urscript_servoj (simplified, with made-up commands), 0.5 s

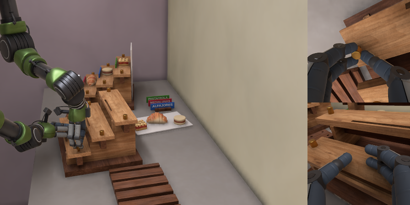R joints -62 -21 70 153 -33 -60, 278 77 105, 79 56 -25, 58 -82 0, 21, tips 0 -20 145, 12 18 147, -12 18 147. L joints -58 4 81 -28 -104 -59, 308 -79 112, -6 -9 -99, 41 90 -11, 2, tips 0 10 144, 12 -10 146, -12 -7 146. Torso joints 816. Base. Camera 308 -1334 753, 19 91 -37, 98 -21 0
right: servoj([-1.0769, -0.3734, 1.2274, 2.6671, -0.5676, -1.0428])
right: rq_move(213)
right: set_thumb([0.000, -0.020, 0.145])
right: set_index([0.012, 0.018, 0.147])
right: set_middle([-0.012, 0.018, 0.147])
left: servoj([-1.0182, 0.0695, 1.4224, -0.4918, -1.8222, -1.0311])
left: rq_move(252)
left: set_thumb([0.000, 0.010, 0.144])
left: set_index([0.012, -0.010, 0.146])
left: set_middle([-0.012, -0.007, 0.146])
set_torso([0.816])
set_base([0.000, 0.000, 0.0000])

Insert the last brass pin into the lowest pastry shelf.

right: servoj([-1.0682, -0.3720, 1.2249, 2.6532, -0.5718, -1.0313])
right: rq_move(214)
right: set_index([0.012, 0.019, 0.146])
left: servoj([-1.0162, 0.0846, 1.3411, -0.4854, -1.7630, -1.0017])
left: rq_move(255)
left: set_thumb([0.000, -0.009, 0.134])
left: set_index([0.012, 0.009, 0.137])
left: set_middle([-0.012, 0.007, 0.139])
set_base([0.000, 0.000, -0.0001])
